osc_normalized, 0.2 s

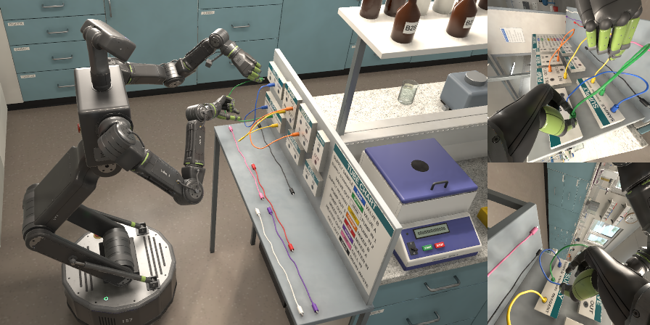R 531 34 148, 91 -12 -39, 13 99 0, 11, tips 15 28 125, 16 65 125, 6 44 74, -10 40 66, -22 39 60. L 635 113 257, 77 4 -64, -4 100 0, 2, tips 14 -34 125, 17 -57 126, 6 -45 63, -10 -43 56, -22 -42 51. Base. Camera -15 -1573 1373, 26 71 -66, 96 -29 7

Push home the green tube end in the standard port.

[-0.190, -0.146, 0.015, 0.022, 0.107, -0.168, 0.76, 0.000, 0.000, 0.000, 0.000, 0.000, 0.000, 0.000, 0.000, 0.000, 0.000, 0.000, 0.000, 0.000, 0.000, 0.000, 0.090, -0.001, 0.000, 0.000, 0.000, 0.000, 1.00, 0.000, 0.000, 0.000, 0.000, 0.000, 0.000, 0.000, 0.000, 0.000, 0.000, 0.000, 0.000, 0.000, 0.000, 0.000, 0.000, 0.000, 0.000]
